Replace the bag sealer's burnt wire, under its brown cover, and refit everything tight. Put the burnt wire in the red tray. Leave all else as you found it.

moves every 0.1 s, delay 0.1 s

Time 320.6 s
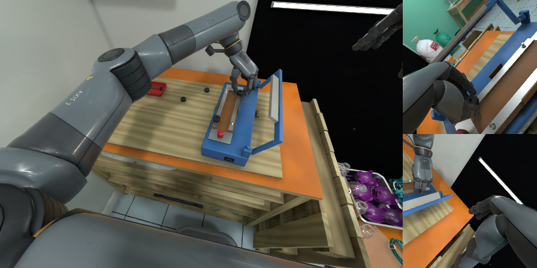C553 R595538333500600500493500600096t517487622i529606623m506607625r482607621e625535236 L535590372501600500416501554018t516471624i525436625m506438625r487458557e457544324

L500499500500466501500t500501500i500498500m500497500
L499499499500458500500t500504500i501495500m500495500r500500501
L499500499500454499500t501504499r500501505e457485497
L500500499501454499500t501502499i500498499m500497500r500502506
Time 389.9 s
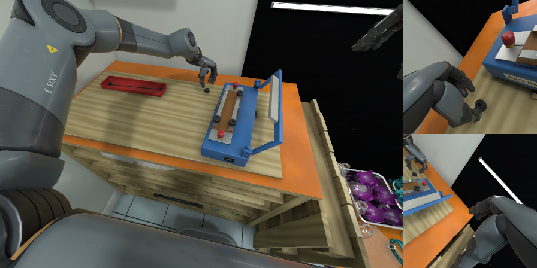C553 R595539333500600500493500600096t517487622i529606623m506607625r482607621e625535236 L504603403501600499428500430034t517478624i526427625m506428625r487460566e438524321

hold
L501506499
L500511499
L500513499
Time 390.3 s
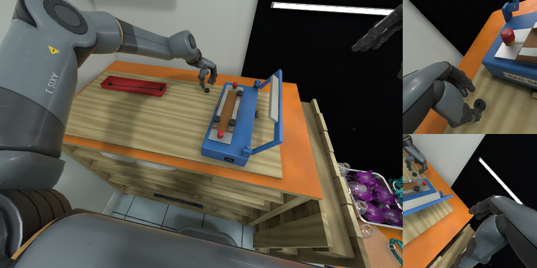C553 R595539333500600500493500600096t517487622i529606623m506607625r482607621e625535236 L504605403501600499428500430034t517478624i526427625m506428625r487460566e438525322

L500512500
L500511500
L500508500
L499505500
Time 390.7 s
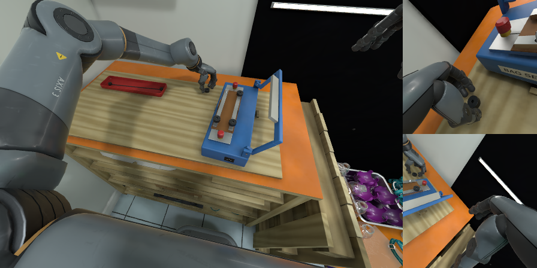C553 R595539333500600500493500600096t517487622i529606623m506607625r482607621e625535236 L504610403501600499428500431034t517478624i526427625m506428625r487460566e438528323

hold
hold
hold
Lt500495500i499506500m500505500
hold
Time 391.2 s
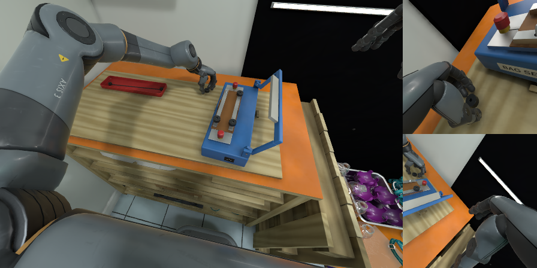C553 R595539333500600500493500600096t517487622i529606623m506607625r482607621e625535236 L504611403501600499428500431034t517478624i526428625m506428625r487460566e438528323

Lt500495500i499506500m500506500
Lt500496500i499506500m500506500
Lt500496500i499506500m500506500
Lt500496500i499507500m500506500
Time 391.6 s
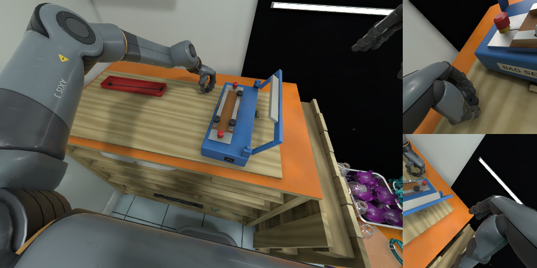C553 R595539333500600500493500600096t517487622i529606623m506607625r482607621e625535236 L504611403501600499428500431020t517472624i525436625m506436625r487460566e438528323

Lt500500499i500502499m500501499
Lt500495498i500503498m500502498
Lt501489497i500504498m500503498r500500497
Lt501487497i500505498m500505498
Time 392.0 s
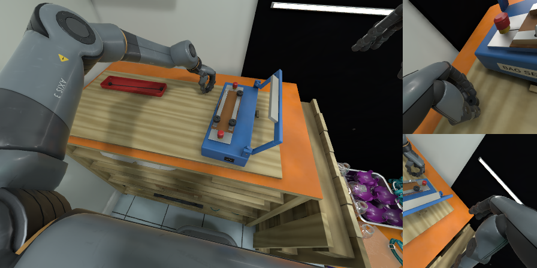C553 R595539333500600500493500600096t517487622i529606623m506607625r482607621e625535236 L504611403501600499428500431019t517473623i525438625m506438624r487460566e438528323

L500496500r500500497
L500487500i500506498r500500497
L500476500r500500497
L500465499r500500497
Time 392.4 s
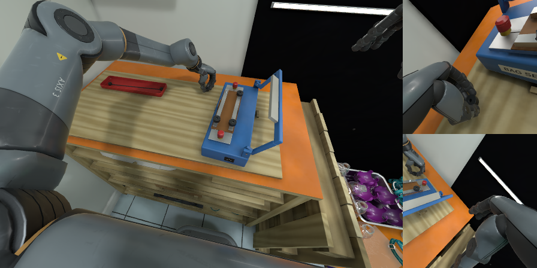C553 R595539333500600500493500600096t517487622i529606623m506607625r482607621e625535235 L504607403501600499428500430017t517471623i525438624m506438624r487460562e438525322

L501458499
L500456499r500499497
L500461500
L500472500
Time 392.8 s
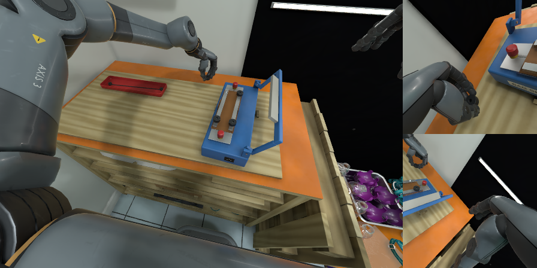C553 R595539333500600500493500600096t517487622i529606623m506607625r482607621e625535236 L504589403501600500428500430017t517471623i525438624m506438624r487459559e437515319

L500484500r500499499
hold
hold
hold
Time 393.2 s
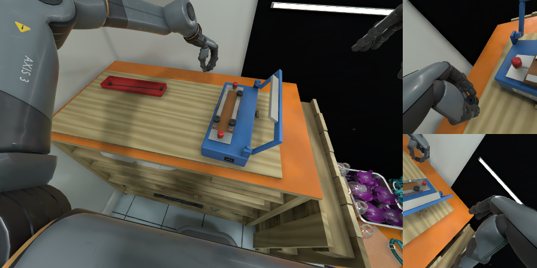C553 R595539333500600500493500600096t517487622i529606623m506607625r482607621e625535236 L504583403501600499428500431017t517471623i525438624m506438624r487458557e437514318

L502498496503502494500
L504496493505504488500
L504494491507503487500
L504494492507499488500
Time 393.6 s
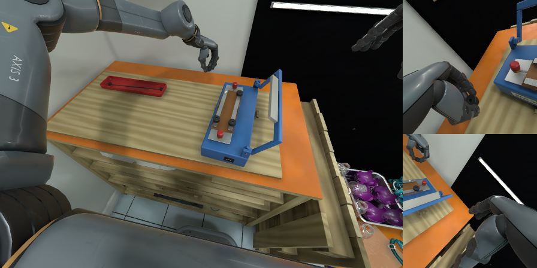C553 R595539333500600500493500600096t517487622i529606623m506607625r482607621e625535236 L506582401512599504426512433017t517471623i525438624m506438624r487458557e428515317

L505497492506496489500
L507499491504492490500
L507500491503488492500
L507499491501486493500
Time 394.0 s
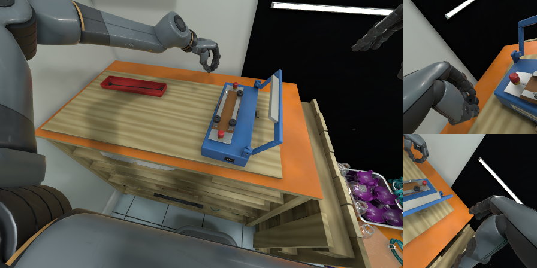C553 R595539333500600500493500600096t517487622i529606623m506607625r482607621e625535236 L509581398525596513434527430017t517471623i525438624m506438624r487458557e422516315

L507499491500484495500
L508500491499482498500
L507498492498483500500e536463487
L505497495498484501500e527475490
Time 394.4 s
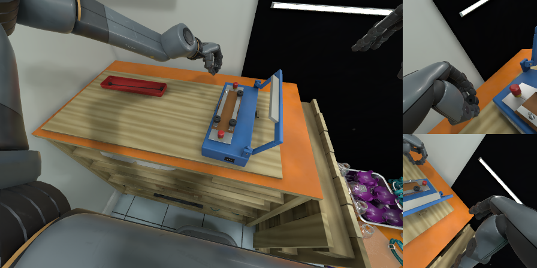C553 R595539333500600500493500600096t517487622i529606623m506607625r482607621e625535236 L512581395528594520455531417017t517471623i525438624m506438624r487458557e429504311

L503500495497484502500e524483492
L503501494495482503500e530483491
L506501492494479503500e539482488
L508500491494477503500e543484486
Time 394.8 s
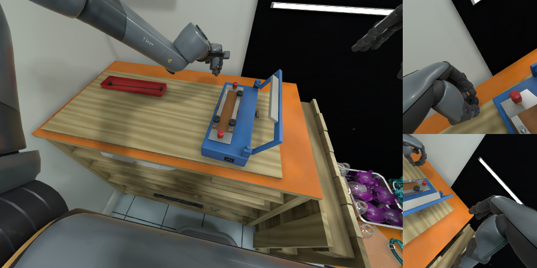C553 R595539333500600500493500600096t517487622i529606623m506607625r482607621e625535235 L514581392520596521481525405017t517471623i525438624m506438624r487458557e445493305

L509499491494477503500e538491489
L508499491493477503500e527499497
L507500491493477502500e516507505
L507501491493476501500e510514511
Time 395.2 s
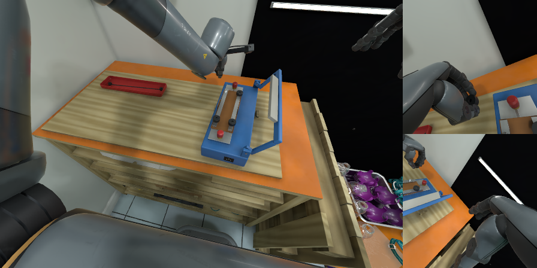C553 R595539333500600500493500600096t517487622i529606623m506607625r482607621e625535236 L515580389510598517510516402017t517471623i525438624m506438624r487458557e455491303

L508501491493476501500e509518513
L508500491493476500500e515515510
L508499491494476500500
L507499491495476499500
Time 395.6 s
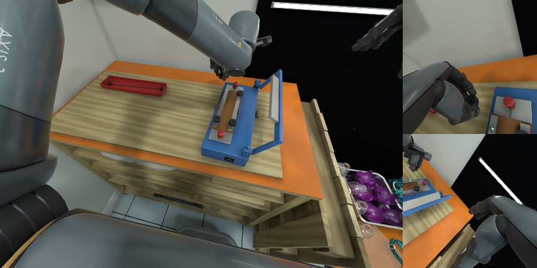C553 R595539333500600500493500600096t517487622i529606623m506607625r482607621e625535235 L518581384504600509549505413017t517471623i525438624m506438624r487458557e463498307

L506500491495476499500
L505500492495476498500
L505502491495475498500
L505505491496472501500e529522501
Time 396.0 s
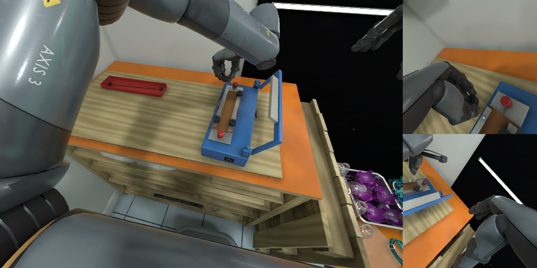C553 R595539333500600500493500600096t517487622i529606623m506607625r482607621e625535236 L521581381504600503574499433017t517471623i525438624m506438624r487458557e469503309

L505507491497471504500e534528499
L504510493499480503500
L502512497
L499510500500499501500
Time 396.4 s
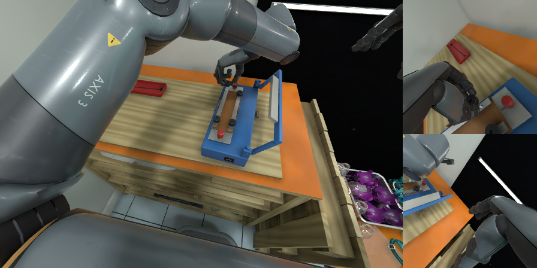C553 R595539333500600500493500600096t517487622i529606623m506607625r482607621e624535236 L522585376501600500594499467016t517471623i525438624m506438624r487458557e480513309

L498507500e498506503
hold
hold
hold
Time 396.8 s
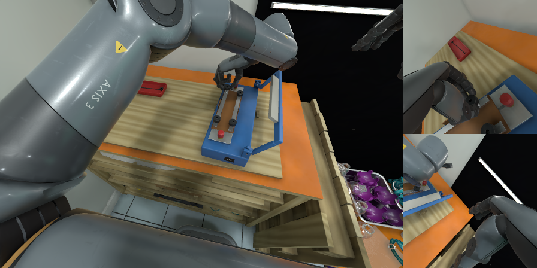C553 R595539333500600500493500600096t517487622i529606623m506607625r482607621e625535236 L523587376500600500594500467016t517471623i525438624m506438624r487458557e480515310

hold
L499501501
Lt503484495i499508498m500507497r500499499
L500502500t503483495m500508497
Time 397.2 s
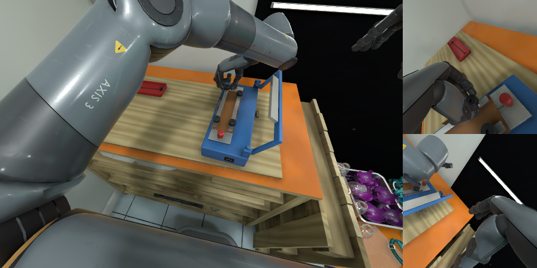C553 R595539333500600500493500600096t517487622i529606623m506607625r482607621e625535236 L522587377500600500594500467016t517471623i525438624m506438624r487458557e480515310

L500503499t503483495i499509498
L500504499
L500505500
L500506500
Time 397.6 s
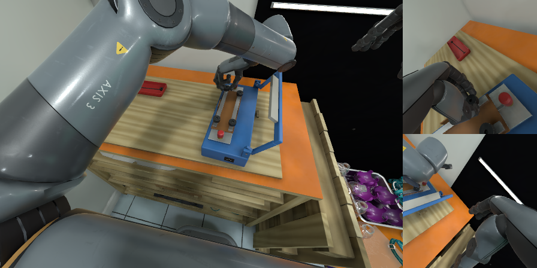C553 R595539333500600500493500600096t517487622i529606623m506607625r482607621e625535236 L522588377500600500594500467016t518470623i525438625m506438624r486457556e480515310

L500506500
hold
hold
hold
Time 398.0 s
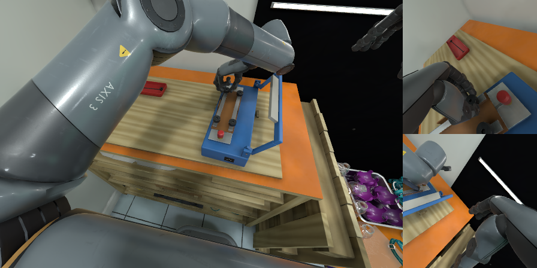C553 R595539333500600500493500600096t517487622i529606623m506607625r482607621e625535236 L523591377500600500594500467016t518470623i525438625m506438624r486457556e481516311

L500500500500518499500t502480493i499511496m500509496
L500500500500538499500t502477491i499513495m500511495
L499500500500549500500t502476491e464466497
L499500500500552500500
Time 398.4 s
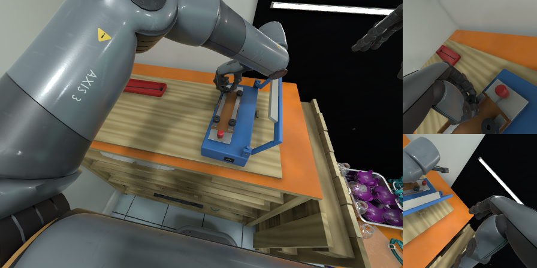C553 R595539333500600500493500600096t517487622i529606623m506607625r482607621e625536236 L523591377501600500576499435015t518470623i525439625m506438624r486457556e471506310

L499500500500553500500e456477499
L499500500500554499500
L499500500500555499500e453493502
L499500500499552500500
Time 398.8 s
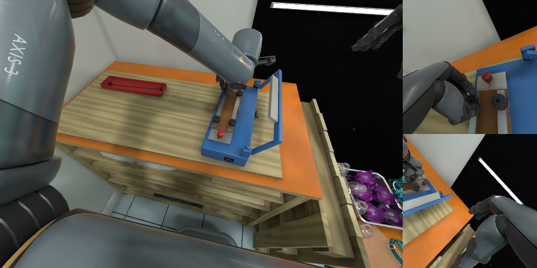C553 R595539333500600500493500600096t517487622i529606623m506607625r482607621e625536236 L523591376501600500505500400015t517470623i525439625m506438624r486457556e451500310

L499499500500546500500e459513508
L499499501500539499500
L499499501500536499500
L499499501500534500500e482516507
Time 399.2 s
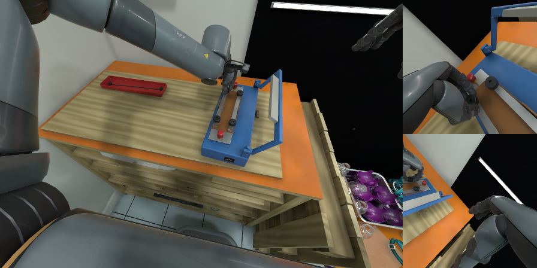C553 R595538333500600500493500600096t517487622i529606623m506607625r482607621e625535235 L523590376500600499442499419015t517470623i525439625m506438624r486457556e438504313

L500499501500532500500e477531513
L500500501500532500500e476544516
L500499501500534500500e482552516
L500499501500538500500e493557516
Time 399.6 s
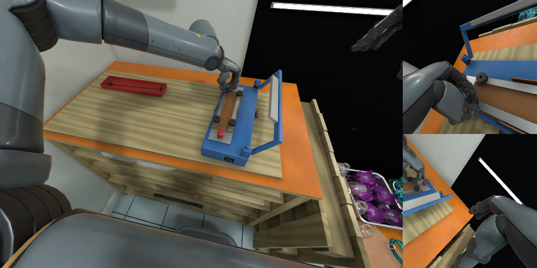C553 R595539333500600500493500600096t517487622i529606623m506607625r482607621e625536236 L523590376500600500410500457015t517470623i525439624m506438624r486457556e429522319

L500499501500541500500e507557515
L500499502499546500500e527548513
L500499502499550500500
L500499501500550500500
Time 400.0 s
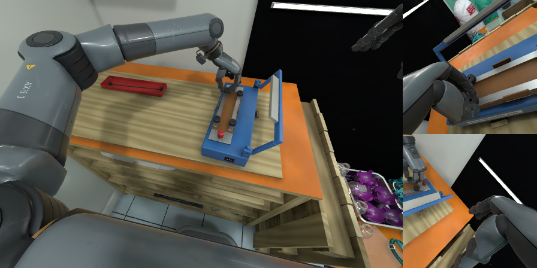C553 R595539333500600500493500600096t517487622i529606623m506607625r482607621e625535236 L523590376500600500401500511015t518470623i525439625m506438624r486457556e433539324

L501499501500545500500
L501499500499529501500
L501499500500512501500
hold
